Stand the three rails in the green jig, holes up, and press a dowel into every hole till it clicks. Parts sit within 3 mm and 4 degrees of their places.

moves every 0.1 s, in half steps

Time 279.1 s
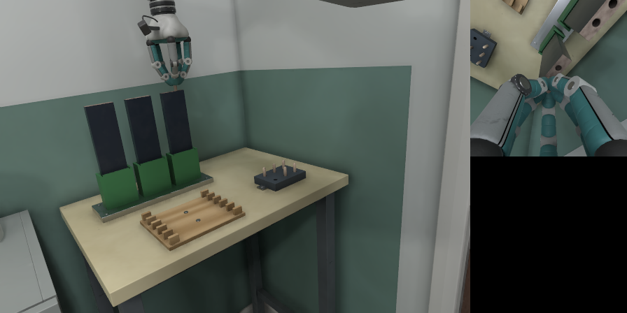C518 R461511459500600500467500594002t500491646i508497647m505507647r495507647l491498647e502410374

R502524496t500529476i460514457m475465456r524465457l539513461
R503530495t500535467i455515443m472460441r527461443l544515447
R503536495
R503540495
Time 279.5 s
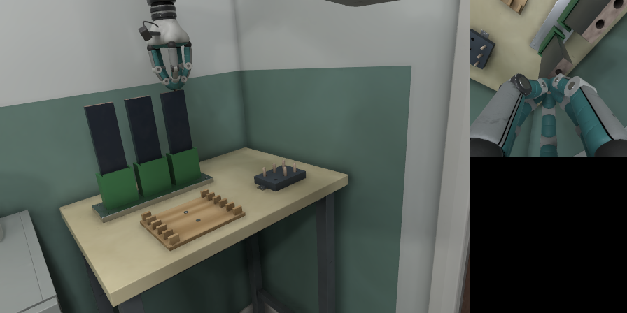C518 R461514459500600500467500594000t500492645i508498646m505507647r495507646l492498646e501411374

R505542494t500535467i455514445m472461442r528461444l544514446
R505542494
hold
hold
R504528495t500520486i471509477m482475476r518475477l528509478
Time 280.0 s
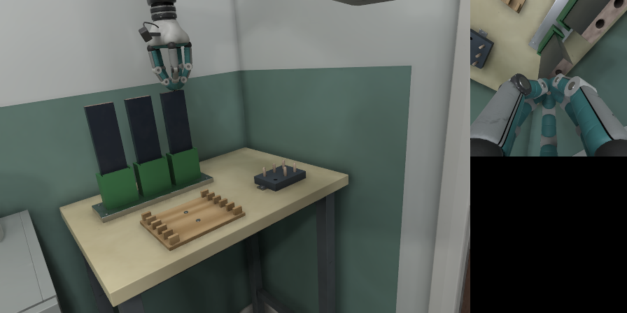C518 R461514459499600501467498594000t500493645i508499646m505507647r495507646l492498645e501412374

R504514495t500501500i499500500m499500500r500499500l501500500
R504504497t500499500i500500499m500500499r499500500l499500500
R504494497i500500499m500500499r500500499
R503470499t500500499i500500499l500500499
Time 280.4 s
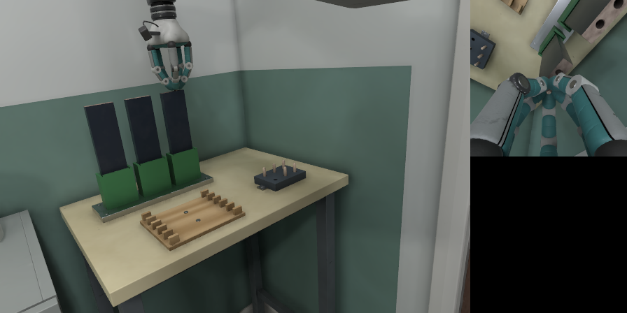C518 R461513459500600500467500594005t500490646i510498647m506509647r494509647l490497646e501411374

R509450495t500500499m500500499r500500499l500500499
R539454487t500496499i504499499m502503499r498503499l497499499
R572482478t500490500i509496499m506508499r494507499l492497499
R592512477t500489501i511495500m507509499r494508500l491497501
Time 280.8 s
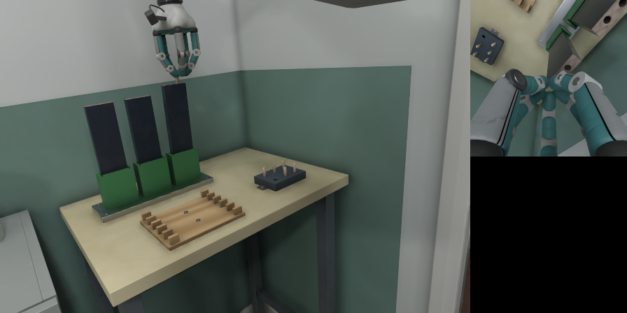C518 R468506457500600500467500594018t500486645i513497646m514517649r492512646l487496645e506402372

R600536474t500494501i507497501m501502496r496505500
R594544478t500498501i503499501m500500499
R588548477
R585554478
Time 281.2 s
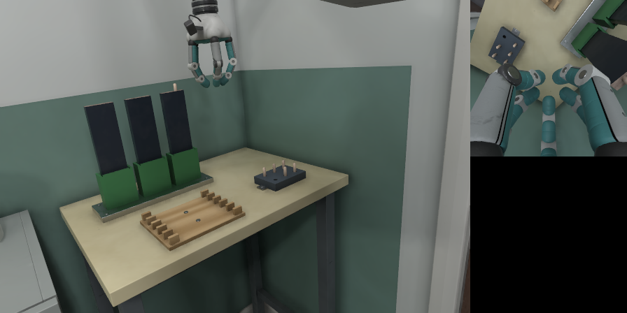C518 R488515453500600500467500594026t500479646i520494646m513518646r488517646l481494647e514397371

R584560477
R581564478502502501500
R576568478
R573574481
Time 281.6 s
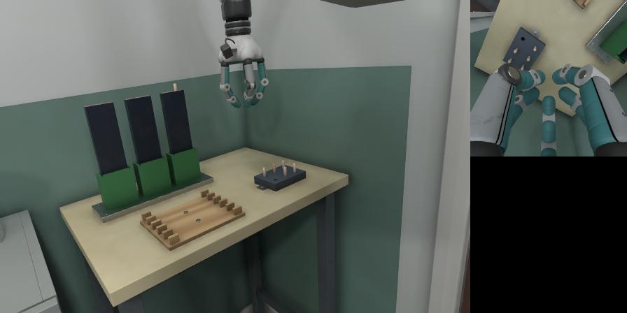C518 R505529449499600500468500595026t500479646i520494647m513517646r488517646l480494647e521398374

R568578481
R566578482
R563580483
R553584485
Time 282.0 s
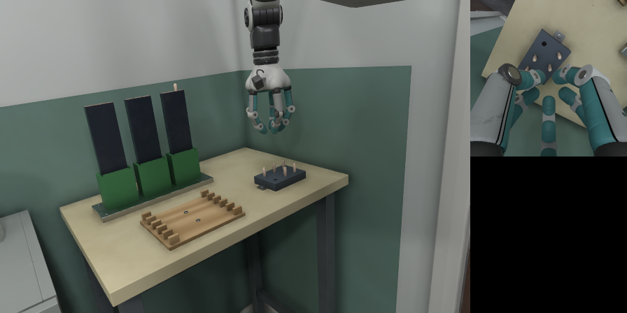C518 R519546445499600500468500595026t500479646i520494646m513517646r488517646l480494647e527406380

R539586487
R522574490
R509556495
R504528497
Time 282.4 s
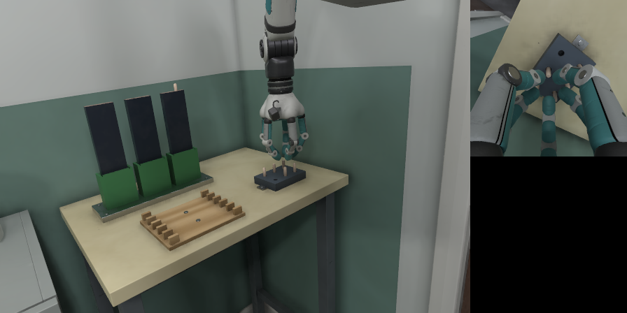C518 R525562444500600500468500595026t500479646i520494646m513517646r488517646l480494647e530417384

R502508496
hold
hold
hold
